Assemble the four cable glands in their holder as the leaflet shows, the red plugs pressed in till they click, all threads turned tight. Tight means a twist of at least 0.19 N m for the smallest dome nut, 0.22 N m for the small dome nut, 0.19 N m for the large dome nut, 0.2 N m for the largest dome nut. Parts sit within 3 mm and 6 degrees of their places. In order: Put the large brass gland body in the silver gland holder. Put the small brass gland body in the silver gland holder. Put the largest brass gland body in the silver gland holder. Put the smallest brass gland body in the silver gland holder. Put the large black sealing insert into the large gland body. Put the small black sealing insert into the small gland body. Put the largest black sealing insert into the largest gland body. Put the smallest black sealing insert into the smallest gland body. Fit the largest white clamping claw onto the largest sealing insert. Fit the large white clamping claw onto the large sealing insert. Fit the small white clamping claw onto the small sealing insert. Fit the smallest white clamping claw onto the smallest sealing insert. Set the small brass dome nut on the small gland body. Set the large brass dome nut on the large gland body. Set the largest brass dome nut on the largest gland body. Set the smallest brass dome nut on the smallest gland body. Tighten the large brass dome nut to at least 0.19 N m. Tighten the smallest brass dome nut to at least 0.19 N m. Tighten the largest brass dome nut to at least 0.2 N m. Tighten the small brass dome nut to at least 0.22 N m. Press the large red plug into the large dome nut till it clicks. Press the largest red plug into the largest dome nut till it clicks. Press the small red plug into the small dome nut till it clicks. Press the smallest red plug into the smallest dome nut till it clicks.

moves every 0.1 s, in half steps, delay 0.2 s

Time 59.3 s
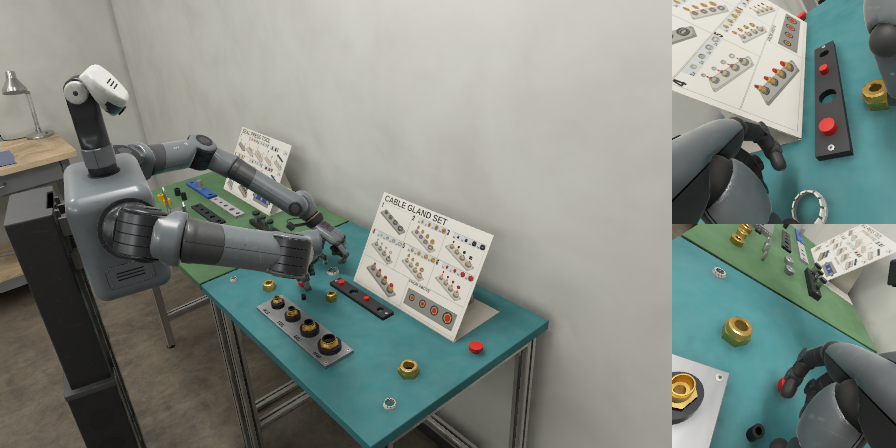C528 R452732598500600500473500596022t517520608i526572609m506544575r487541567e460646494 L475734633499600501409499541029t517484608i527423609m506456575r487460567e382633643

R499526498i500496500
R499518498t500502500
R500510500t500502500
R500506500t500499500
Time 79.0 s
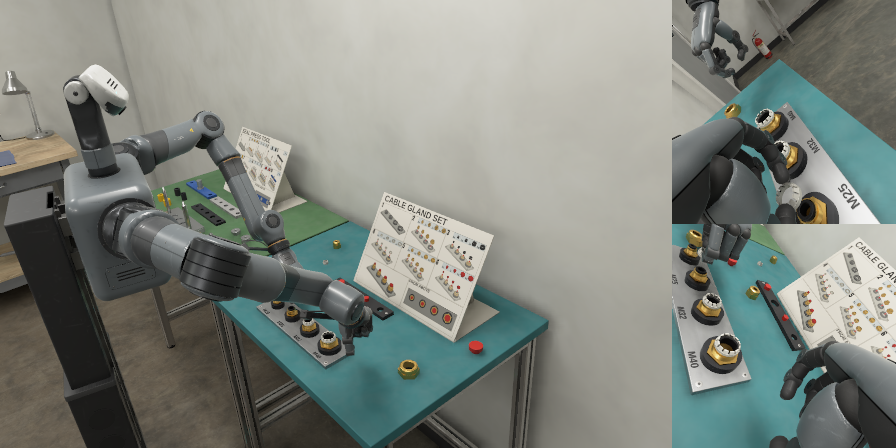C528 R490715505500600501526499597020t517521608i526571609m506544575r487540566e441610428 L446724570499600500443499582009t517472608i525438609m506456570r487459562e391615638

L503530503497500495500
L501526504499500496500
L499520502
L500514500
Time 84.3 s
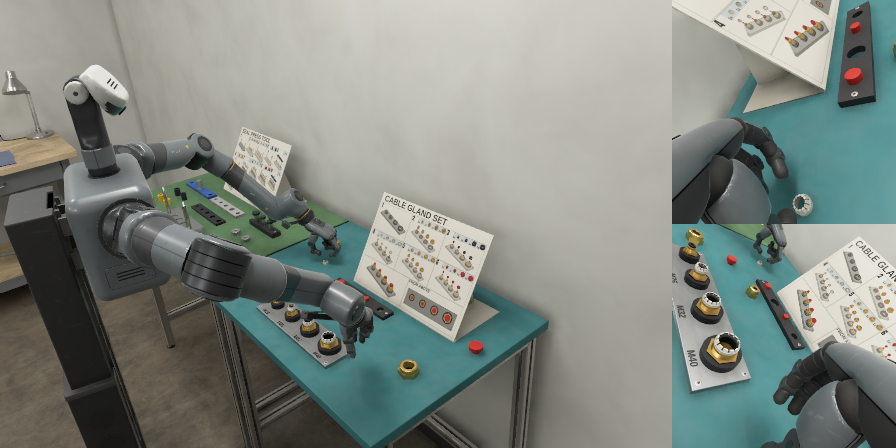C528 R490715505500600501526499597037t517520624i526573625m506573625r487540567e442610428 L468739649499600501403499525016t517476608i526432609m506456575r487460567e379634644

L498514499
L500508500
L500506500
Lt500499500
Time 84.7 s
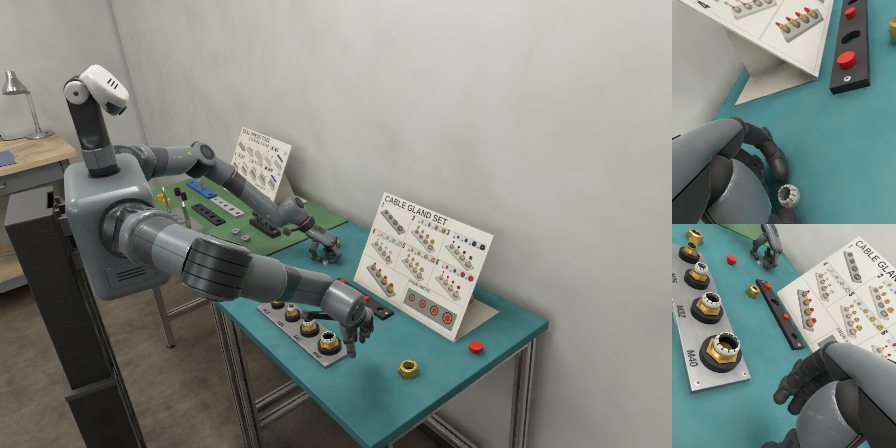C528 R490715505500600501526499597037t517520624i526573625m506573625r487540567e442610428 L468744649500600501403499525016t517476608i526432609m506456575r487460567e380639642

R500500500
Lt501499500
R500500500498500499500
hold
hold
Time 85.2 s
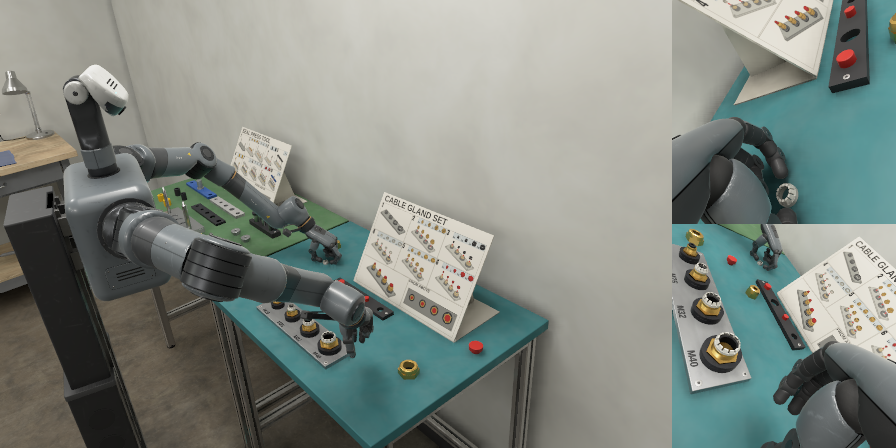C528 R490715505500600501526499597037t517520624i526573625m506573625r487540567e442610428 L468745649500600501403499525015t517476608i526432609m506456575r487460567e380640642

Lt500496500i500504500
Lt500495500i500505500
hold
Li500505500
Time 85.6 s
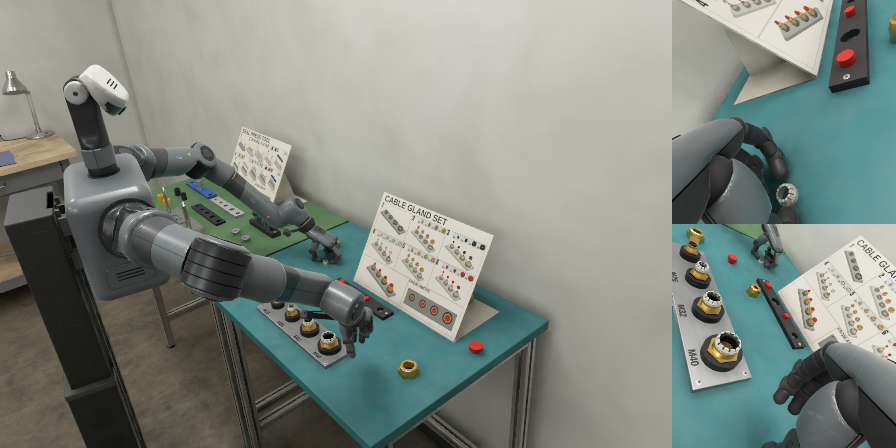C528 R490715505500600500526500597037t517520624i526573625m506573625r487540567e442610428 L468745649500600501403500525012t517474607i526434609m506456575r487460567e380640642

Li500505500
Lt500498500i500505500
Lt500502500i500501500
Lt500500499i500500499m500500498r500500498
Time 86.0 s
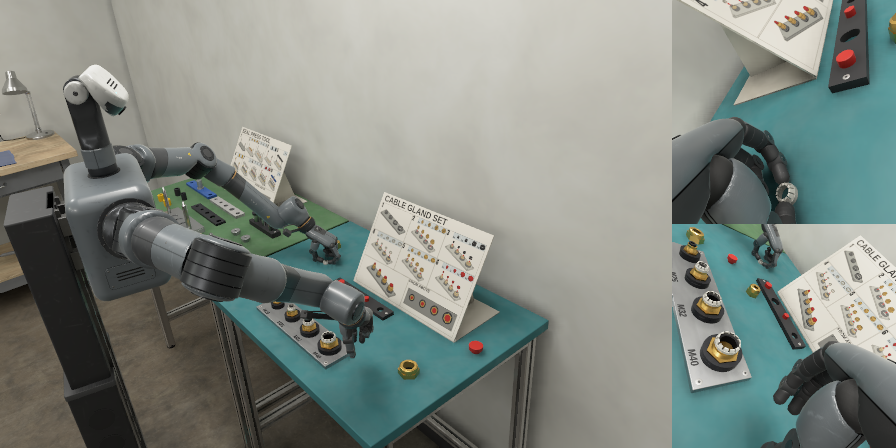C528 R490715505500600500526500597037t517520624i526573625m506573625r487540567e442610428 L468745649500600501403500525006t517471607i525440609m506456575r487460567e380640642

R498500506500498500500 L500500500m500500497r500500497
R497500520500494500500 L500492500t500498500i500502500m500500497
R494500536500490500500 L498482499i500502500m500500497r500499498
R492502552500486500500 L495468496500502500500r500499498
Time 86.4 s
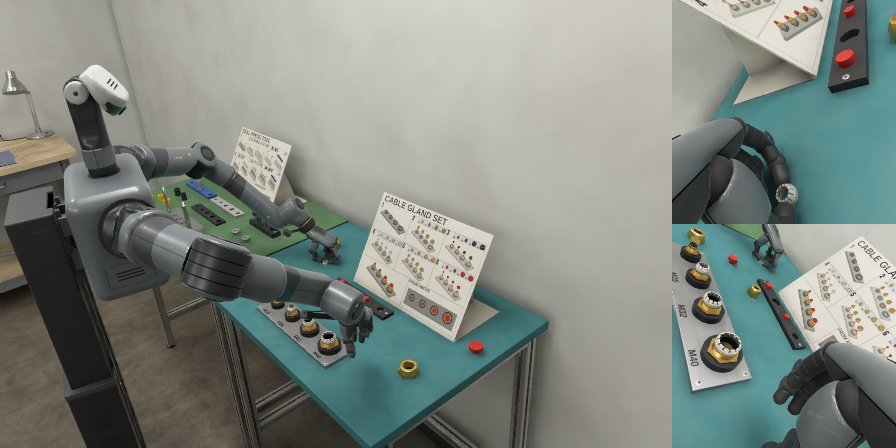C528 R490715506500600500525500597037t517520624i526573625m506573625r487540567e442610428 L468745649500600501403499525007t517471607i525440608m506456573r487460564e380640642

R487502567500482500500 L492458485500504500500t500498500i500502500
R484504585500482500500e538516542 L484452468500508500500
R482506593500484500500e545518554 L473452449500510500500i500502499
R481508598501482498500 L465456434499508502500t501497499i500503499
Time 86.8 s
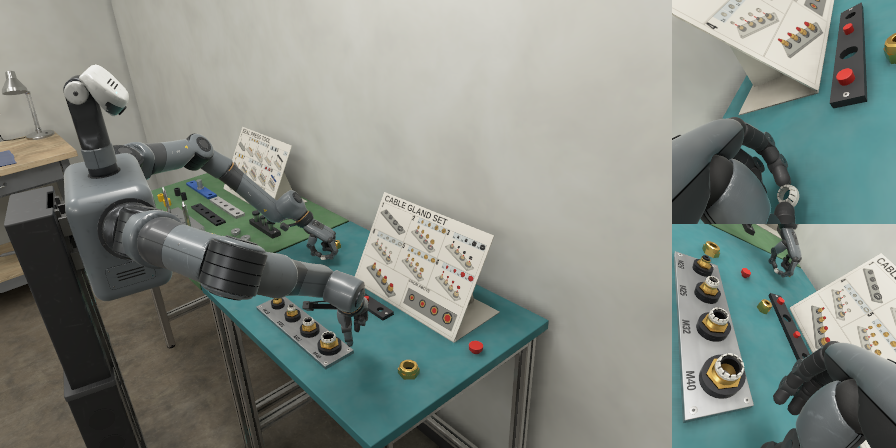C528 R487716521499600500512500599037t517520624i526573625m506573625r487540567e449615435 L466736645500600501404500528006t517471608i525441609m506456570r487459562e377631646

R481510598501482498500 L460462427500508500500
R478514600500482500500 L454472419500510500500
R481512598502482501500e534530572 L456476421498510501500
R482512603502482499500e530526577 L454480419498510501500
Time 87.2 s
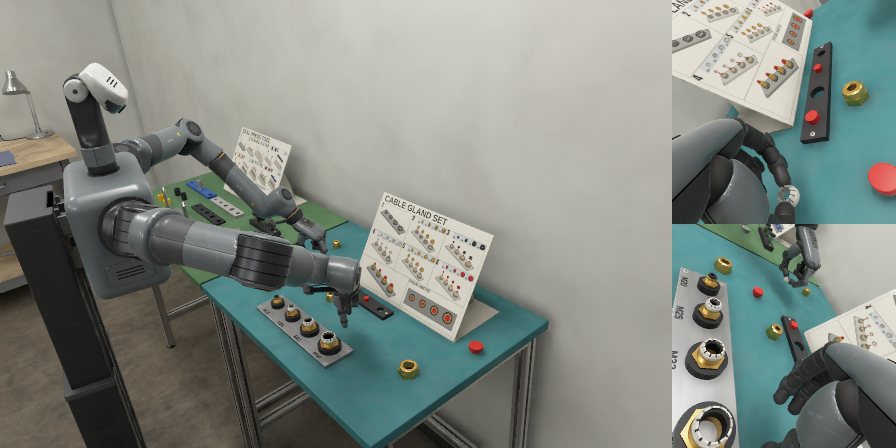C528 R483718540500600500500500600037t517520624i526573625m506573625r487540567e456619445 L459728632500600502406500533005t517471608i525441609m506456570r487459562e372622649

R482512601501484498500e526528584 L454484419500510500500
R482512601500484500500e519530582 L454488419500510500500
R480514600500482500500e512534584 L453492416499508502500
R481514598501482498500e506534589 L455494417499508502500
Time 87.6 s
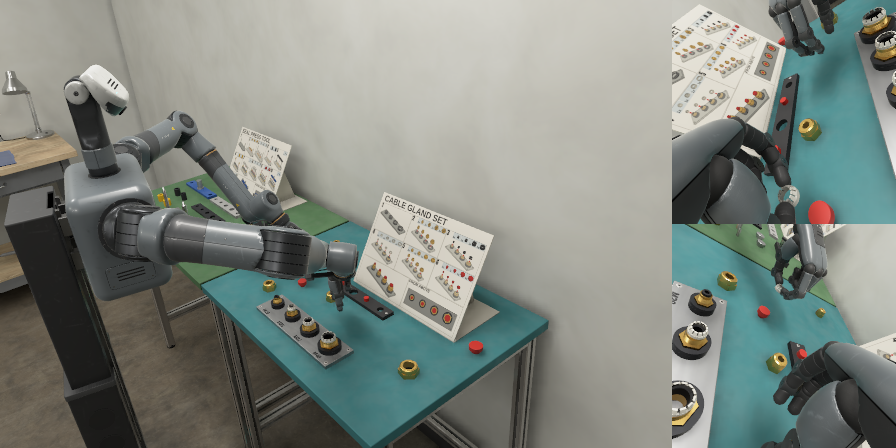C528 R479721562500600500487500599037t517520624i526573625m506573625r487540567e463625462 L449724614501600502408500540005t517471608i525441609m506456570r487459562e367617650

R482514595502482499500e498532587 L456496419500510500500
R484514585502482499500 L458502426498510499500
R488510573501484498500 L464506436498510501500
R489508555500486500500 L472506451499508502500e514508496
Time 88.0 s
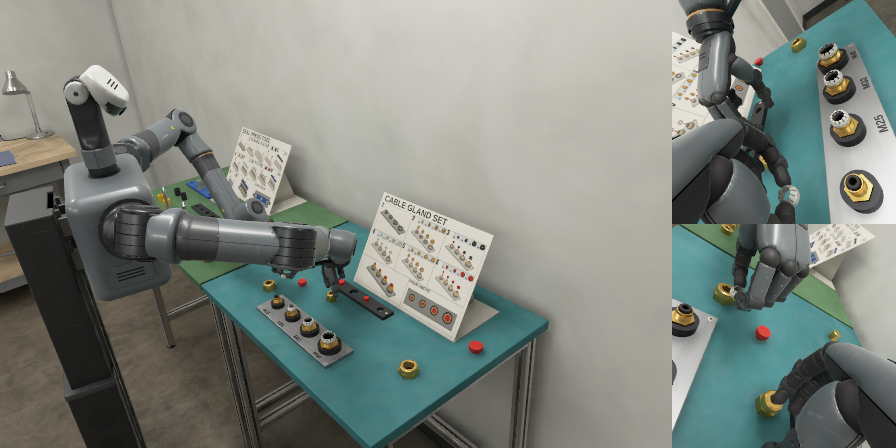C528 R475725585500600500472499596037t517520624i526573625m506573625r487540567e464635486 L438723595500600501412500547005t517471608i525441609m506456570r487459562e367616650

R492504535500490500500 L482506468e514504496
R496502515 L490504483500502500500e507502498
hold
hold
